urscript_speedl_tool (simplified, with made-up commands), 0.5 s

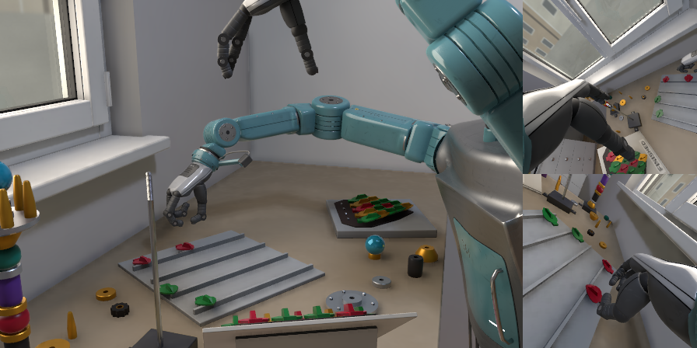R -166 405 1087, -3 100 -9, -75 -9 -66, 9, tips 17 30 107, 18 64 108, 7 43 74. L 11 49 761, 0 100 0, 100 0 6, 96, tips 15 12 123, 21 -106 124, 4 -106 125. Base. Camera 464, 0 26 97, 100 1 0

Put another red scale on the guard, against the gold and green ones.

right: speedl(in_tool([-0.010, 0.014, 0.046, 0.01, -0.01, 0.05]), a=5)
right: rq_move(230)
right: set_thumb([0.000, 0.000, 0.000])
right: set_index([0.000, 0.000, 0.000])
right: set_middle([0.000, 0.000, 0.000])
left: speedl(in_tool([0.000, 0.000, 0.000, 0.00, 0.00, 0.00]), a=5)
left: rq_move(0)
left: set_thumb([0.000, 0.000, 0.000])
left: set_index([0.000, 0.000, 0.000])
left: set_middle([0.000, 0.000, 0.000])
set_base([0.000, 0.000, 0.000])
